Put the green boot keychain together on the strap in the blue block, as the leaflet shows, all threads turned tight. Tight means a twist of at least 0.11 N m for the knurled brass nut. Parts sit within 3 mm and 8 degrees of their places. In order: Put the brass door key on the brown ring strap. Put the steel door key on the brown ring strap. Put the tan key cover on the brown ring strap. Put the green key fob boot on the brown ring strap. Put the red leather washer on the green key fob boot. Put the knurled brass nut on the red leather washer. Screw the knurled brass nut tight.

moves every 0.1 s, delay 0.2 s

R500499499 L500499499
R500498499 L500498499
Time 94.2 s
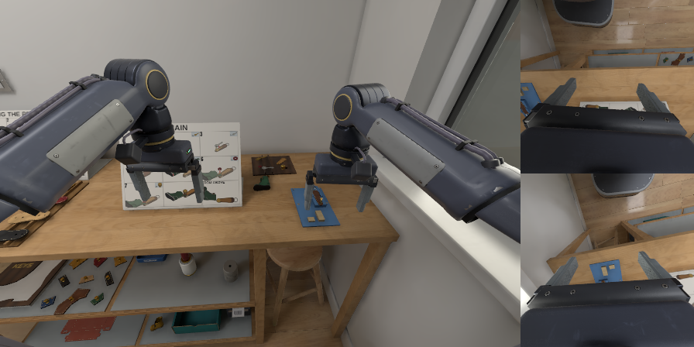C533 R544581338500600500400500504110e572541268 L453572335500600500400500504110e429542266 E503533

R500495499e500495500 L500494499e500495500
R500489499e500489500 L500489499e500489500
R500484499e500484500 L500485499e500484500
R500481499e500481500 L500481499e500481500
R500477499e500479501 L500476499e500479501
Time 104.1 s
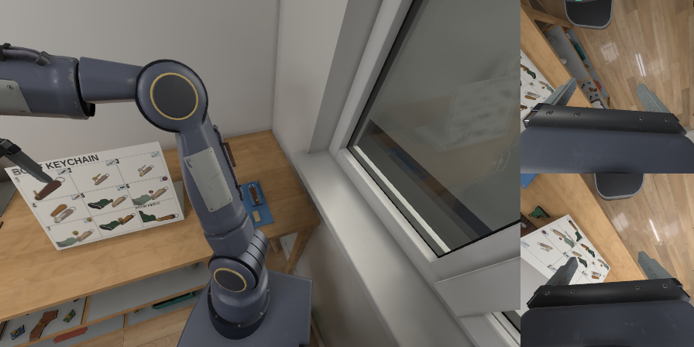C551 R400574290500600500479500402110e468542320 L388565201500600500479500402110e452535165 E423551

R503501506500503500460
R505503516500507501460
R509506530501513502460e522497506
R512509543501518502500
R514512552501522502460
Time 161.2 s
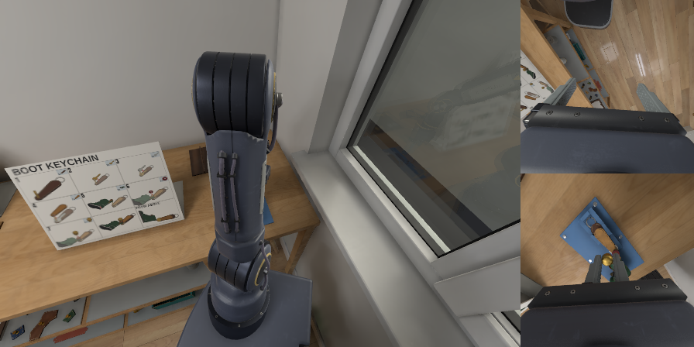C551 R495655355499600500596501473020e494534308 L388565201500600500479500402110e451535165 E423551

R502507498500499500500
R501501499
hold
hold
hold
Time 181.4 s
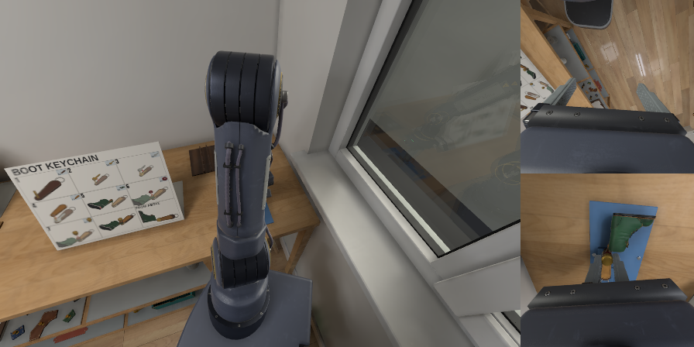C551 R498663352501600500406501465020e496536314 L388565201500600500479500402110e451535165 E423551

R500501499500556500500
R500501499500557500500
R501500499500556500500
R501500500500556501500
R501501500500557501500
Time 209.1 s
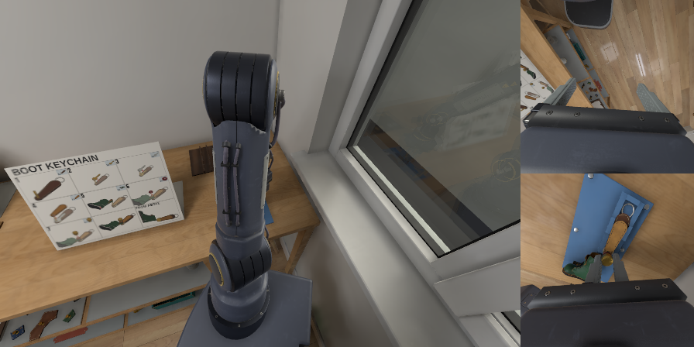C551 R498663352499600500569501573019e495536315 L388565201500600500479500402110e451535165 E423551

R501500500501509500500
R501500500501511500500
R501500499500510500500
R501500499500507500500
R501500499500504500500
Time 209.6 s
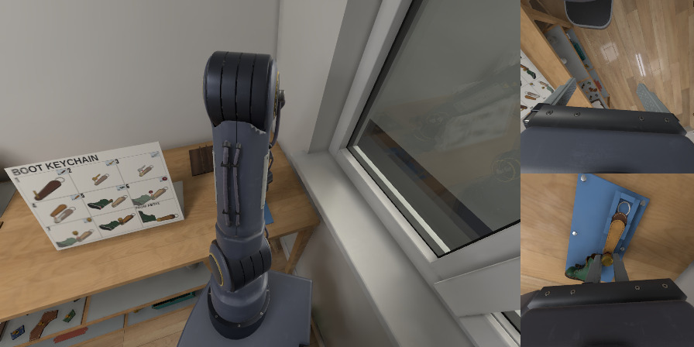C551 R498663352499600500577500564020e496536315 L388565201500600500479500402110e451535165 E423551

hold
hold
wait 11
R501500500500500500521
hold
hold
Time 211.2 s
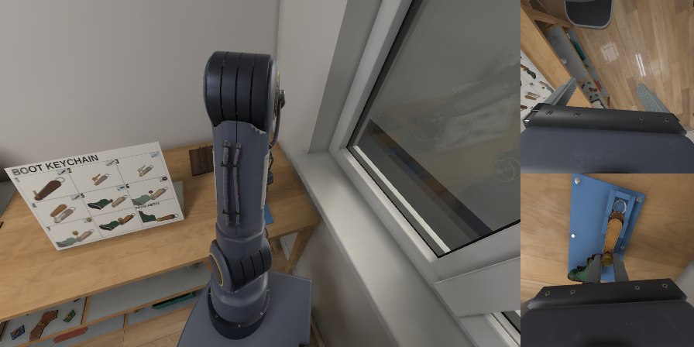C551 R498663352499600500580501559020e496536315 L388565201500600500479500402110e451535165 E423551

hold
hold
R500499499
R500497499
R500492499
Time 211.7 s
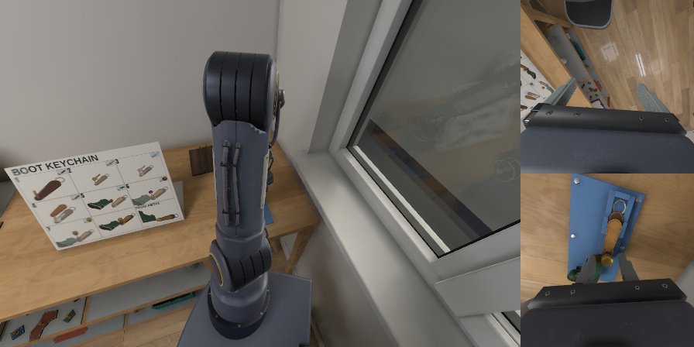C551 R498663352499600500581500559041e495536315 L388565201500600500479500402110e451535165 E423551

R500484500
R500472501
R499462504
R498461511
R496466516
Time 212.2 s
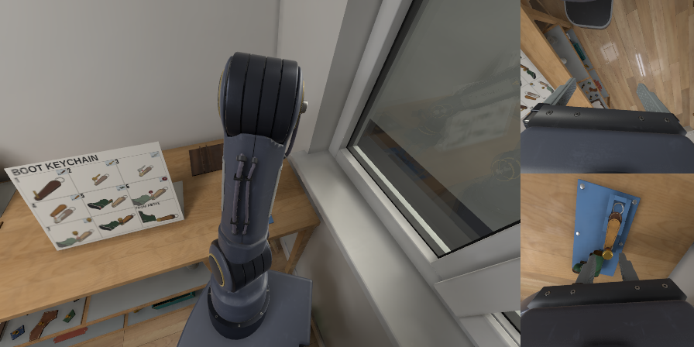C551 R497654353499600500580500559041e502534307 L388565201500600500479500402110e451535165 E423551

R495477515
R497487510
R499495505
R500499501
hold
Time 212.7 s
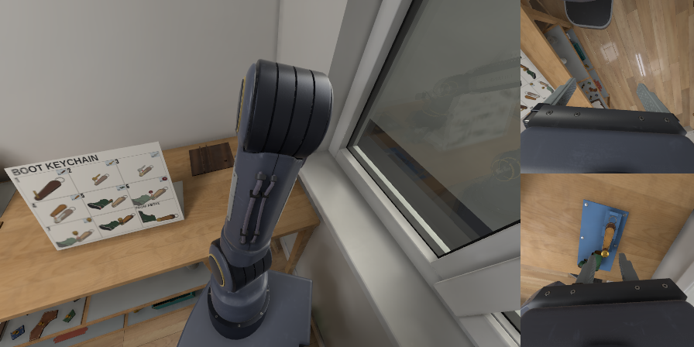C551 R496641359499600500580500559041e507533299 L388565201500600500479500402110e451535165 E423551

hold
hold
hold
hold
hold
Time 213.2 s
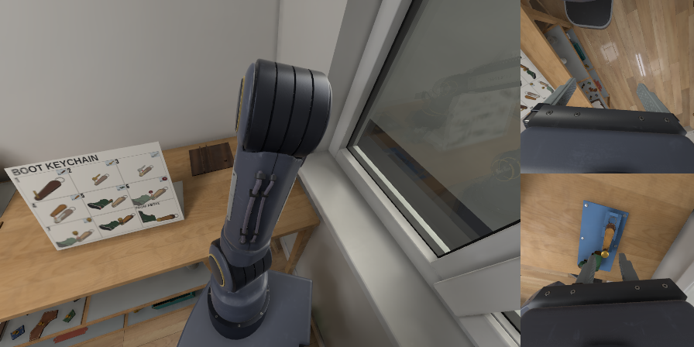C551 R495641359499600500580501559041e507533299 L388565201500600500479500402110e451535165 E423551

hold
hold
hold
hold
hold
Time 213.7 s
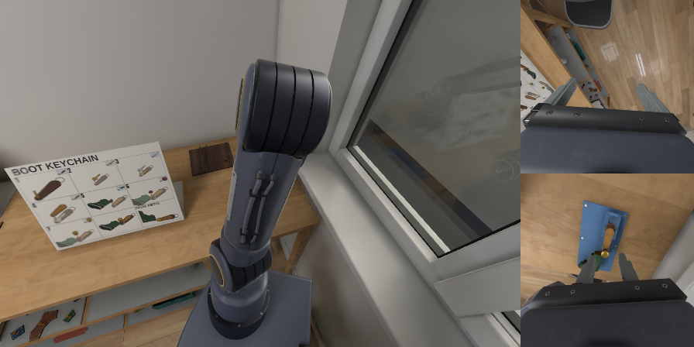C551 R495641359499600500580501559041e507533299 L388565201500600500479500402110e451535165 E423551

done
